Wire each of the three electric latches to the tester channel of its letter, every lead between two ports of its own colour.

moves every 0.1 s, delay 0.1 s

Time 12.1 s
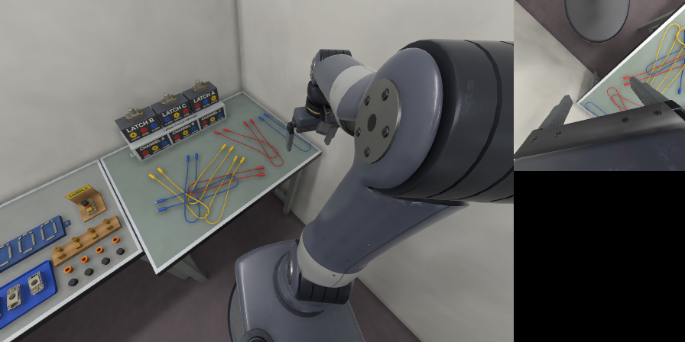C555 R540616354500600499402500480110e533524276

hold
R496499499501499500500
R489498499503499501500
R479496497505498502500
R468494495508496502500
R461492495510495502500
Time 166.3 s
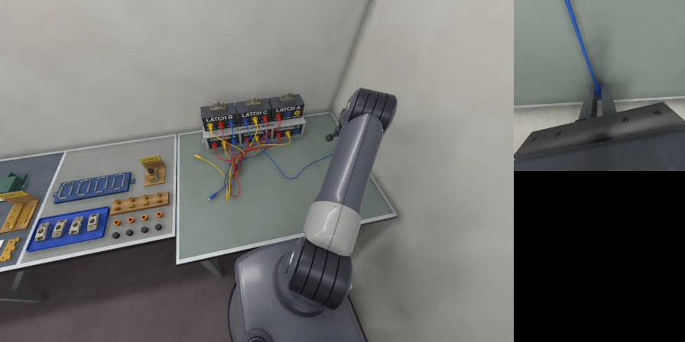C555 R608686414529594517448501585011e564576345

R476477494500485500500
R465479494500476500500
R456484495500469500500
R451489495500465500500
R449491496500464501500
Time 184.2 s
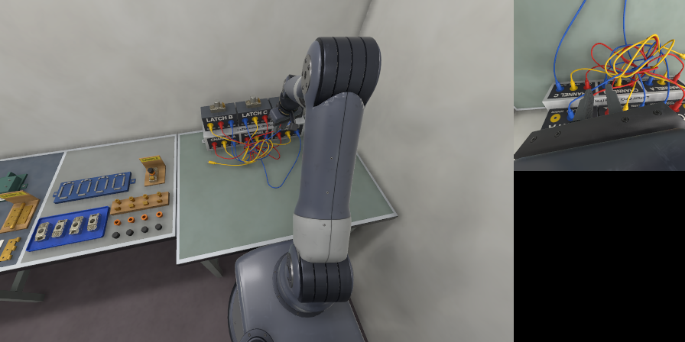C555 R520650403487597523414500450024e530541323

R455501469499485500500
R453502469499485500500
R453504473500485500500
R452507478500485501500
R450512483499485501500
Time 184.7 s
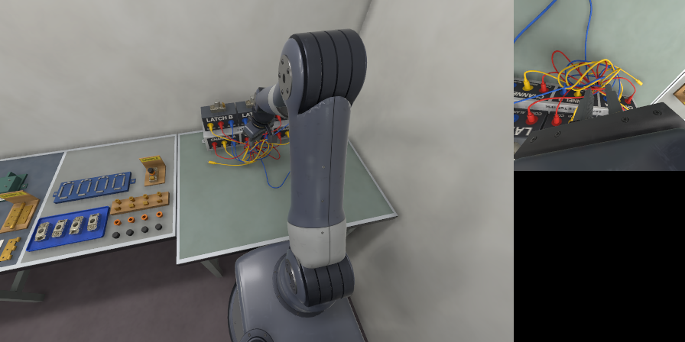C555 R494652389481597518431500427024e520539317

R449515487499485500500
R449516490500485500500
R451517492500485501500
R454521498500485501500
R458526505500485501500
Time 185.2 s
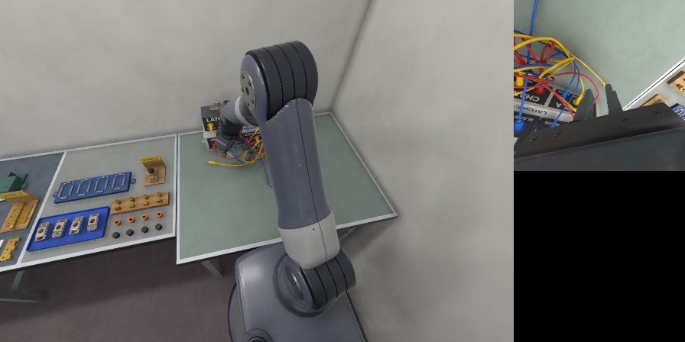C555 R467662385478597511455500411024e506546323

R464530512500486501500
R470531516500487500500
R479523514501490500500
R488514509501493501500
R495506504
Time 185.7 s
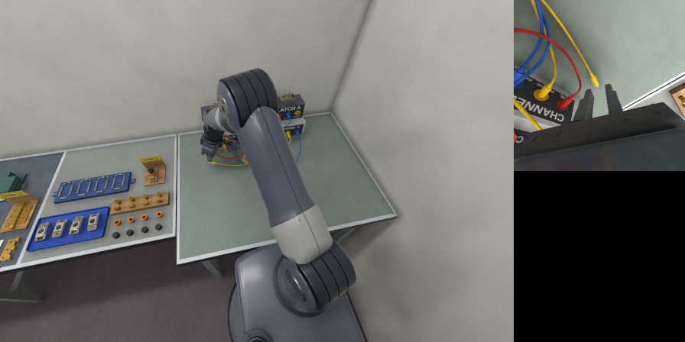C555 R452676391476597506475500403024e496561333

hold
hold
hold
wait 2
R501505502500499500500
R501511504500498500500
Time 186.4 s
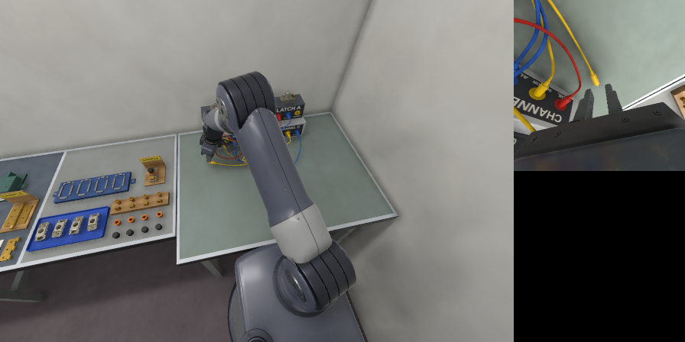C555 R452678392475597506476500403024e496563335

R501517504
R501520502500499500500
R501518501
R500514500
R501509499
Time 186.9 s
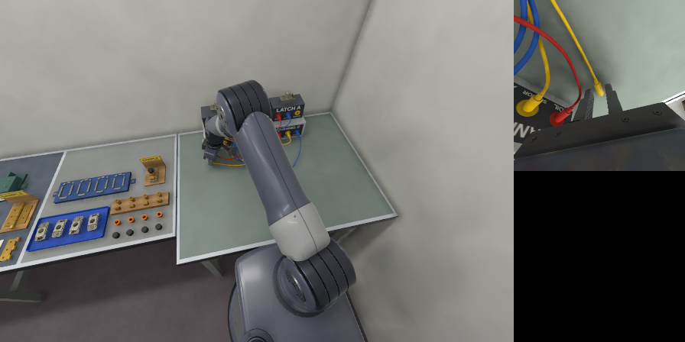C555 R451687394475597505478499402024e494570338

R501504499
hold
hold
R501500500500500500476
hold
hold
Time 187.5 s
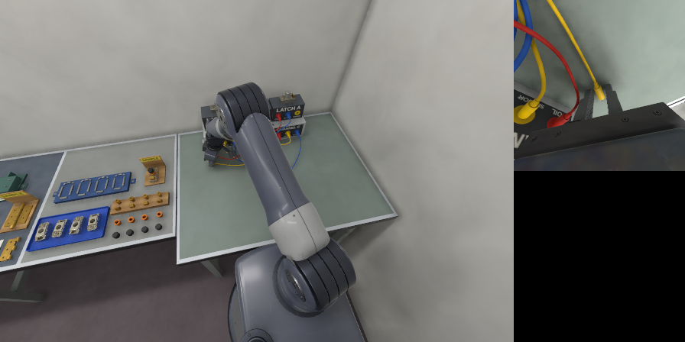C555 R452689394475597505478500402013e494571339

hold
hold
hold
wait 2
R502494496500502500500
R503487493500504500500
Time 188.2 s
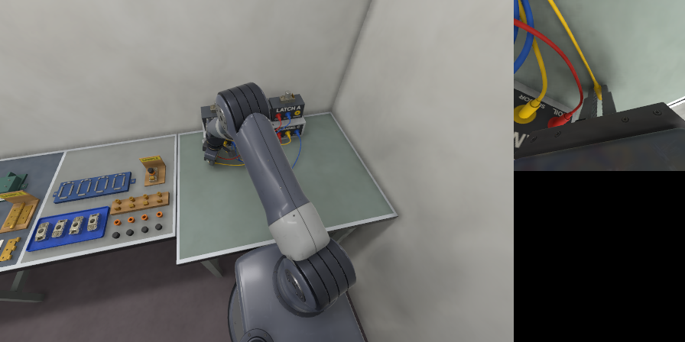C555 R452687393476597506476499403011e494570338

R506476490500507500500
R511469488500511500500
R520465488500515500500
R529465488500518500500
R538466490500520500500
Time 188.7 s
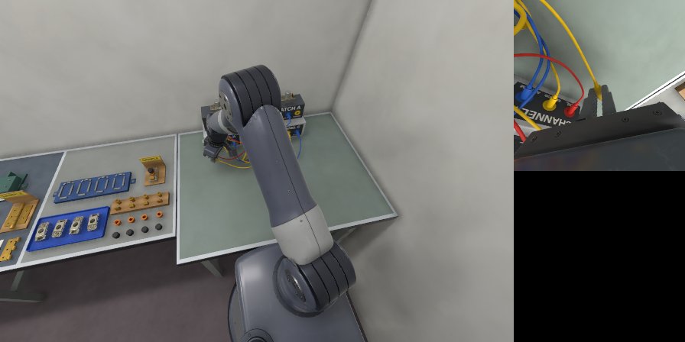C555 R460672388477597511455500411011e500554329

R544466491500521500500
R547468493499522500500
R547471495499521500500
R548477500500519499500
R549484506500517499500
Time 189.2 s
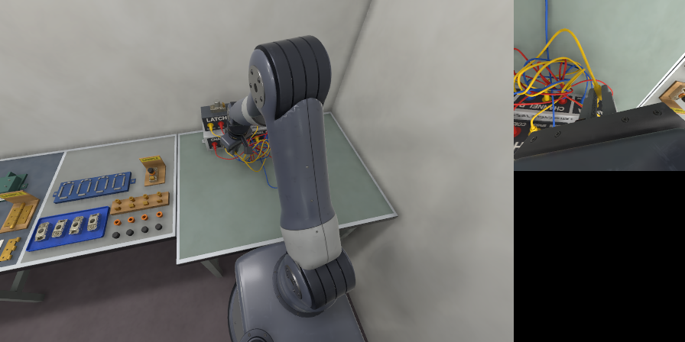C555 R487655385484597520422500438011e514539317

R549490513500515499500
R549493516500513500500
R550494517500513500500
R549494517500513499500
R548494517500512499500
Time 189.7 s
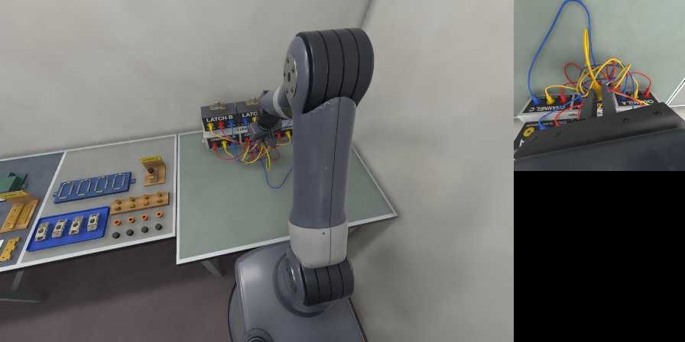C555 R511652393489597522409500458011e525538317

R549496519500512500500
R547498524501510500500
R545501529500508499500
R544504534500506499500
R543506538500505500500
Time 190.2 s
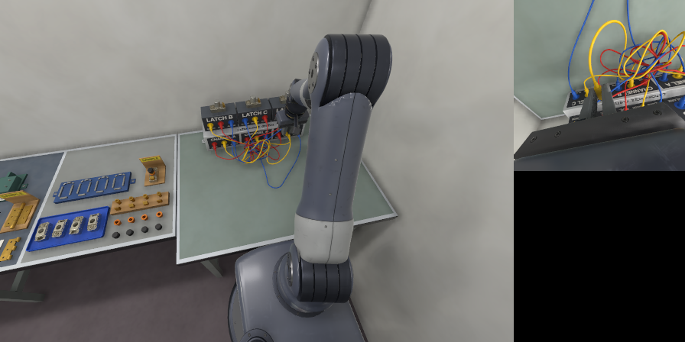C555 R540652409494597524403500475011e536544326

R540507539501504500500
R534507537501504500500
R522508533
R510509530501501499500
R501507522501501499500
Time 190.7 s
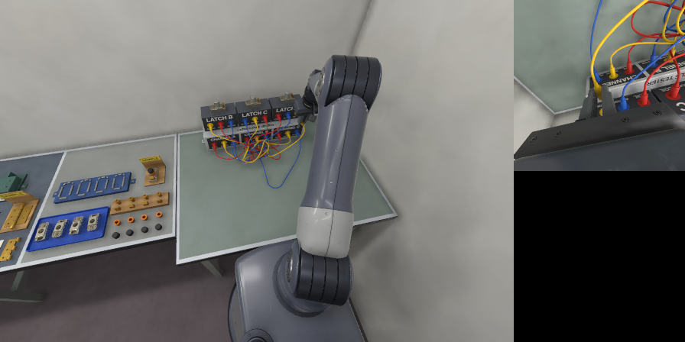C555 R552657428495597524402500480011e543558339

R498504513
R499501505500500500500
hold
hold
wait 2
R499499503
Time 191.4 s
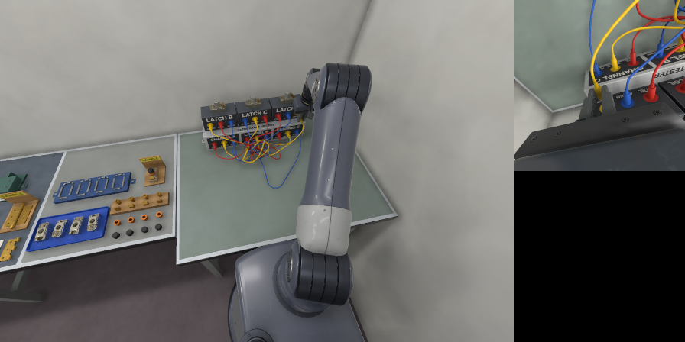C555 R552658430495597524402500480011e543561342

R498499507
R497499511
R497499512501500500500
R498499511
R499498510
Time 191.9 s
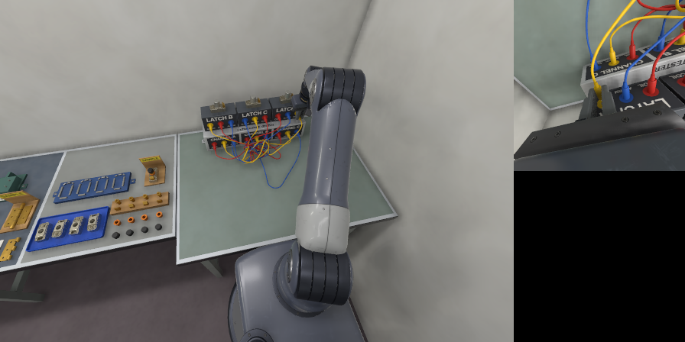C555 R551658436495597525402500480011e542566345

R497499509
R497499510
R497499511
R497500512
hold
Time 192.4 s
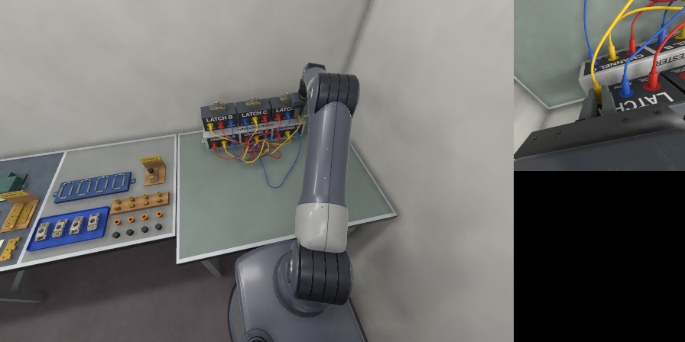C555 R550658439495597523402500480011e542570348

hold
R499500504
R500500500502500501513
hold
R499500500501500500500
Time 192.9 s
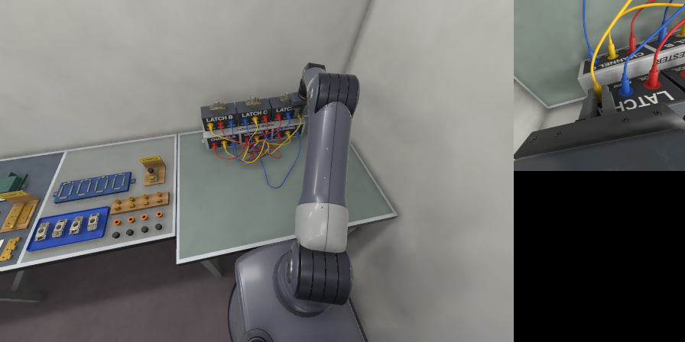C555 R551658439495597524402500480017e542569347

R500499499
R501497497501500500500
R502492492
R503486486
R505476476
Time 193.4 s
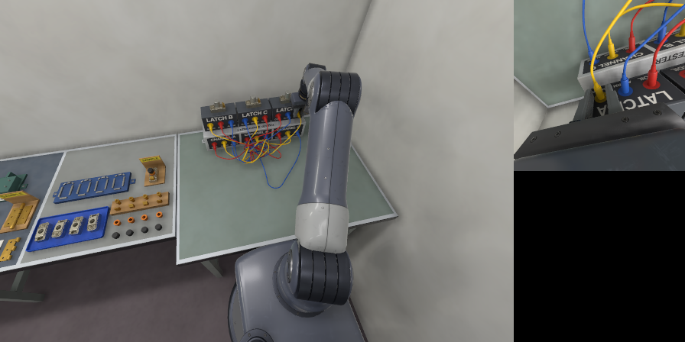C555 R551656437495597525402500480024e542564344

R505468465500500500519
R499464458
R492466457500500500540
R484466457500500500534
R479468457499500500540
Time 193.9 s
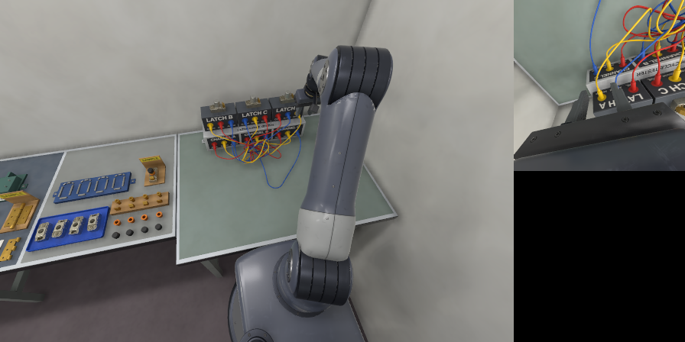C555 R548637415495596526402500481056e540543324

R478470458499500500540
R479471460499500500540
R484478470499500500536
R490486480
R495494491
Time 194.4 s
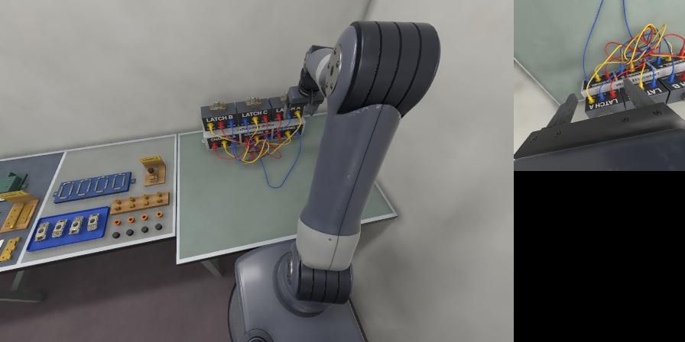C555 R539625398495597525402500481097e535532306

hold
hold
hold
hold
hold
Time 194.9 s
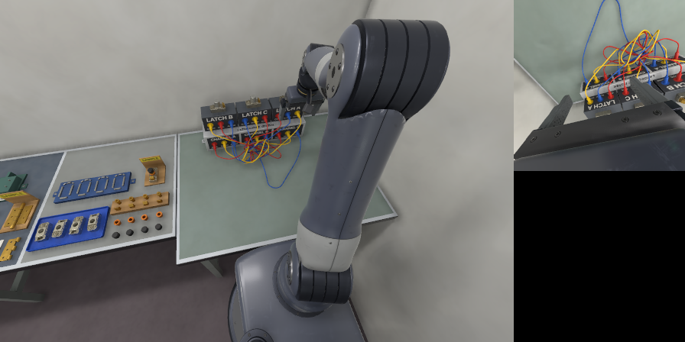C555 R538624397495597525402500481110e535531305

hold
hold
hold
hold
hold
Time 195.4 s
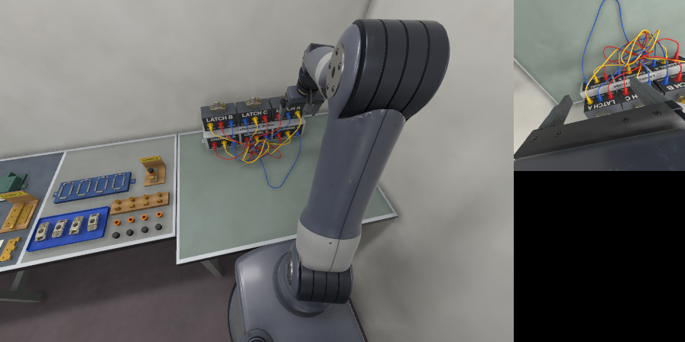C555 R538624397495597525402500481110e535531306

hold
hold
hold
hold
hold
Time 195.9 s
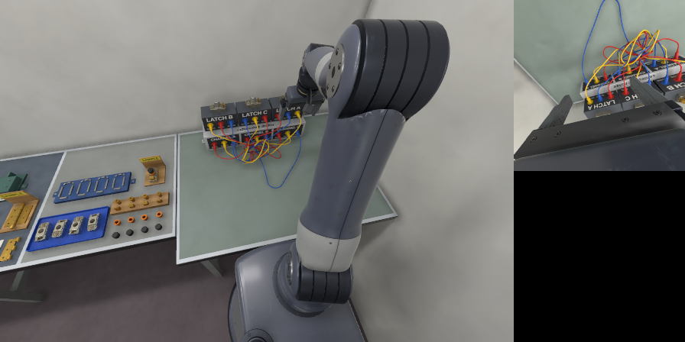C555 R538624397495597525402500481110e535531306

done
